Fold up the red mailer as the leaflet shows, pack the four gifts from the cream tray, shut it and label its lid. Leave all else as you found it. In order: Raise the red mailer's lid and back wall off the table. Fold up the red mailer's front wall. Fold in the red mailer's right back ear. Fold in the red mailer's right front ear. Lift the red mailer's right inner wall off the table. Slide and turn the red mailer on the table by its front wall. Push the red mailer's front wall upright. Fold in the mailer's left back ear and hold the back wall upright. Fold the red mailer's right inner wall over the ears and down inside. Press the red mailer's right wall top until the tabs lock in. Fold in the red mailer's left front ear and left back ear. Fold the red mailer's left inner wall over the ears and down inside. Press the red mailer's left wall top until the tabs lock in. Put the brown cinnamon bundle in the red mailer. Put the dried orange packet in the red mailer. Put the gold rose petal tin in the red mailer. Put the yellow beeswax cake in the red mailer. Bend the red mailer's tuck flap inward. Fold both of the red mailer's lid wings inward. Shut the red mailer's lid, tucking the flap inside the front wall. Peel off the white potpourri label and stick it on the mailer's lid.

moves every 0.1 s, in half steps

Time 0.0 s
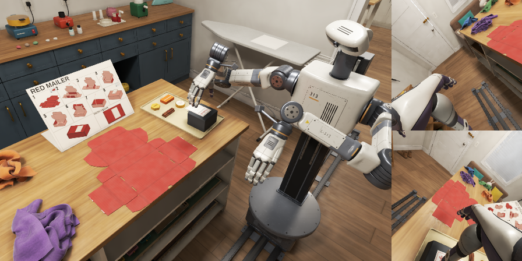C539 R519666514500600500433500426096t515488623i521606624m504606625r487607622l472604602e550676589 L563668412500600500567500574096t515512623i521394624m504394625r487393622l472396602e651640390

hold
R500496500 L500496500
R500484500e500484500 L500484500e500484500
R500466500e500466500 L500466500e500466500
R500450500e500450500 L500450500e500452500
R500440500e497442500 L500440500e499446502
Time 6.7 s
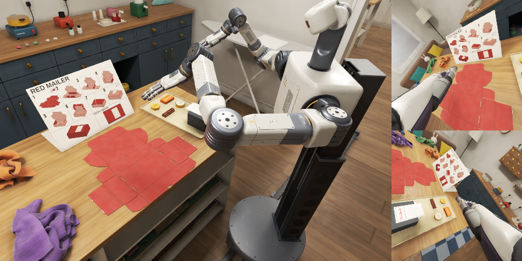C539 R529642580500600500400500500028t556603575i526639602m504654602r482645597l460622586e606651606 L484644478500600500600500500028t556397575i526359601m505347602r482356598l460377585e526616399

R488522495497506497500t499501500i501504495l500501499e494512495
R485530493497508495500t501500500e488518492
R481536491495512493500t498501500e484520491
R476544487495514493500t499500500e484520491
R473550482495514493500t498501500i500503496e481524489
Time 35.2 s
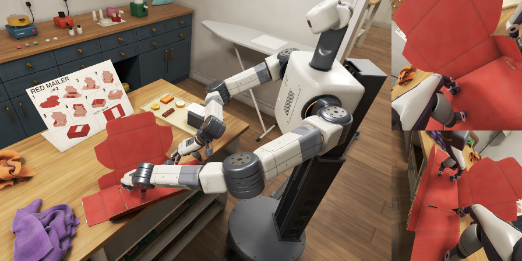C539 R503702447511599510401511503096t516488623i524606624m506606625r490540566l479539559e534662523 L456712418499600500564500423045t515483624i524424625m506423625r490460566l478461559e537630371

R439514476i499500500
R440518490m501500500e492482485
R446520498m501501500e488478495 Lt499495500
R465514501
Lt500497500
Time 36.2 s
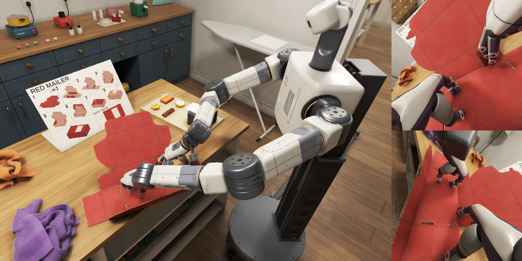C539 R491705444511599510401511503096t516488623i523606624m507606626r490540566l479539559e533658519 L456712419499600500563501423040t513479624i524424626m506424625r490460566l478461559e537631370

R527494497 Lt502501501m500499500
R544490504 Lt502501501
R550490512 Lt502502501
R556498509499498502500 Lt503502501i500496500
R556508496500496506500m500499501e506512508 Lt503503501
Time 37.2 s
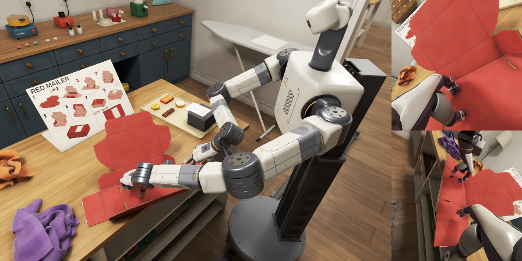C539 R520704442503599510400504494096t516488623i523606624m507607626r490540566l479539559e536664521 L456712419499600500563500423042t514480624i523422625m506424625r490460566l478461559e537631371

R582506473501474498500e506506484 Lt503505502i500498501m500499501
R575506462501474498500 Lt504506502
R563508449500478497500 Lt504506501
R551510433500478497500 L507532495i500499500m500499500
R539512425501480498500 Lt504507500
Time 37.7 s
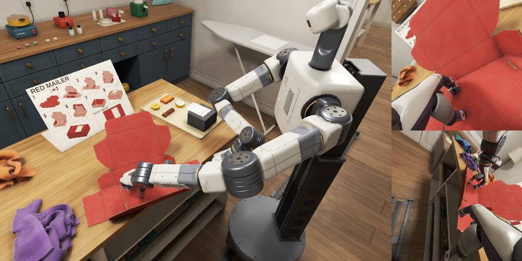C539 R538705432502599511404505473096t516488623i523606624m507606626r490540566l479539559e539666513 L455712419499600499563500423043t515481625i523423626m506424626r490460566l478461559e537630371

R514510430500488500500
R483508443500498500500e505490454 Li500499500
R455506461498508499500e499486470
R440506474498512499500 Lt504507501
R441506504500516497500 Li500500501
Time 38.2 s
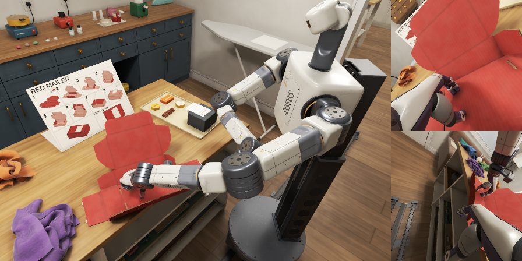C539 R535707419502599511404505472096t516488623i523606624m507606626r490540566l479539559e540664502 L455712419499600500563500423044t515482624i524423625m506424625r490460566l478461559e537631371

R447508536501518493500 Lt504508501
R449498562
R447482570
R435478560501496498500e465462565 Li500500499m500501500
R422486541m499501499e464448551 Lt504508501
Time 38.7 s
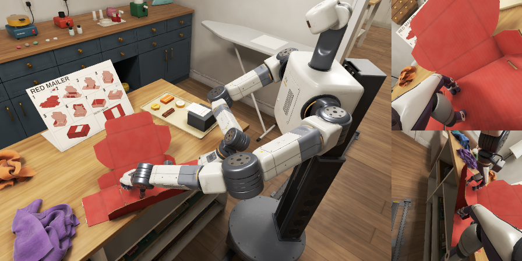C539 R522705432506599512403508479096t515488623i523606624m507606626r490540566l479539559e536662514 L455712419499600500563501423044t515482624i524423626m506423626r490460566l478461559e537631371

R417498516500494500500e474456527
R423508497500494500500e488478508
R434512482m499501500e496488486 Lt504508501
R444514467m499501500e501492469
R460516455500498500500
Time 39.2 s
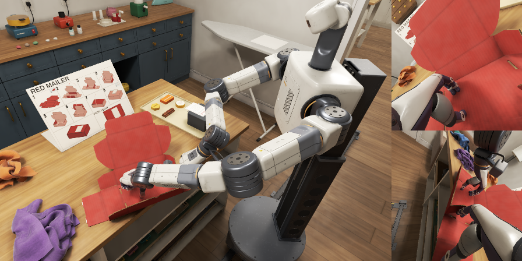C539 R505705431505599512403508475096t515488623i523605625m506607625r490540566l479539559e532655515 L455712419499600499563500423044t515483624i524423625m506424625r490460566l478461559e537630371

R474516451
R491506479i501501500m501500500 Li500500501
R507496519
R523490544i501501500 Li500501501
R534492543500502500500
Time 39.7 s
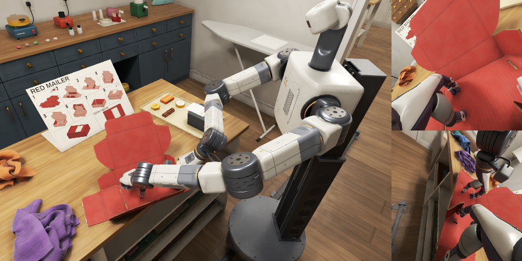C539 R505705430505599512404508475096t515488623i524606624m506607625r490540566l479539559e532656514 L455712419499600500563501423044t515483624i524424626m506424625r490460566l478461559e537631371

R544494528500504500500 Lt504508501
R552494516500504500500e500504516
R566490515498502509500i500501500
R577484522494500522500
R580488527489496531500 Li500500499
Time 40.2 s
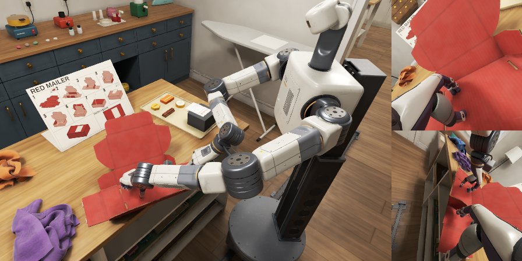C539 R519702436498600510403500476096t515488623i524606624m507607625r490540566l479539559e533658520 L455712419499600500563501423044t515483624i524424626m506424625r490460566l478461559e537631371

R572496530487494534500
R562506530485490532500
R554512529485488529500
R552514529485488529500
R553516530485488529500
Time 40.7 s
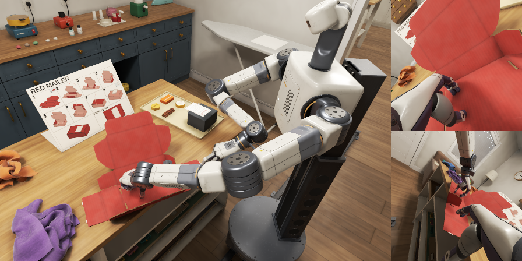C539 R535702444470595495409470471096t515488623i524606624m507607625r490540566l479539559e535663528 L455712419499600499563500423044t515482624i524424625m506424625r490460566l478461559e537630371

R552516529482488530500e521532531 Lt504509501
R549516529482488530500e529542536
R534512522489490519500e529536528
R513506509495496509500e512516513
hold
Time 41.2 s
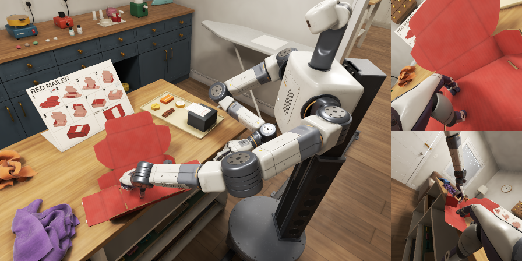C539 R544705449453586482419450469096t515488623i524606624m507607625r490540566l479539559e540670535 L455712419499600499563500423044t515483624i524424625m506424625r490460566l478461559e537630371

Lm500499500
hold
R497502497
hold
hold
Li500500501
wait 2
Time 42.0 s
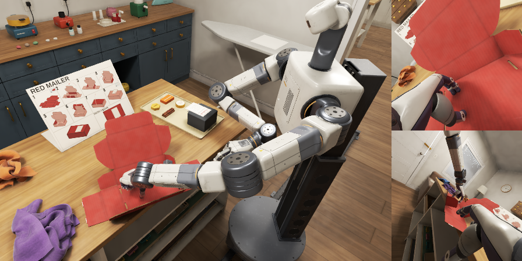C539 R544705449453586482419449469096t515488623i524606624m507607625r490540566l479539559e540670534 L455712419499600499563500423044t515483625i524424625m506423625r490460566l478461559e537630371

Li500499500
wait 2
Li500499500
hold
Li500498500
Lt503509500
hold
Lm500501500
Li500498501
Lt501500501i500501501
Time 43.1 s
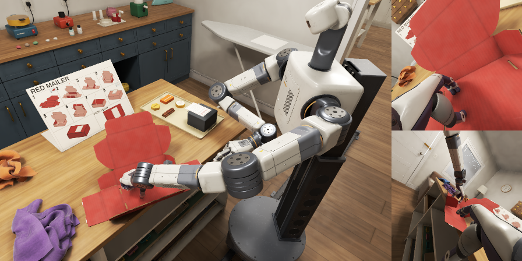C539 R544705449453586482419449469096t515488623i524606624m507607625r490540566l479539559e540670534 L455712419499600500563500423044t515483624i524424625m506423625r490460566l478461559e537631371

Lt501494500i500503500m500504500r500500497l501499498
Lt501491499i500504499m500504499
Lr500500497l501500497
Lt501495500i500504500r500500497l500500498
R496524499498498506500e516520512 Lt501499500i500502500m500498500r500500497l500500498
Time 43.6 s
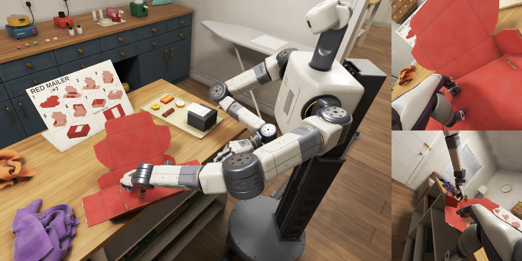C539 R544705449453586482420449469096t515488623i524606624m507607625r490540566l479539559e540670534 L456712418499600500564500423039t515480623i524424625m506427624r490460563l479461556e537631370

R496560499491496519500e547554531 Lt501500501i500501501m500498501r500499498l500499498
R496592499488494529500e575578544 Lm500498501l500500499
R493602499485492532500e573570535 Lt500500501r500499501l500500501
R483598496488492529500e558550521 Lt501501500i500499500m500499500r500500502
R470584492490492523500e543534511 Ll500500502
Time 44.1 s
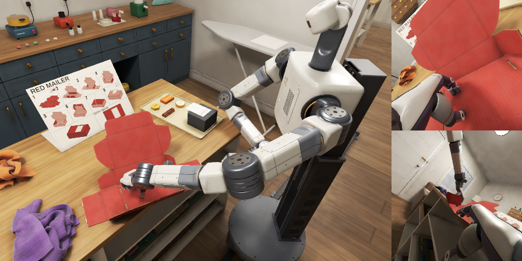C539 R543721448438574473432433471096t516488623i524606624m507607625r490540566l479539559e554684541 L456712419499600500564501423040t514480624i524426625m506425625r490459561l479460555e537631370

R455560490493494515500 Lr500501502
R446528492 Ll501501502
R447492494499500502500 Lr500500502
R461458496501504498500
R474438496501508496500e478480504 Lt501501501
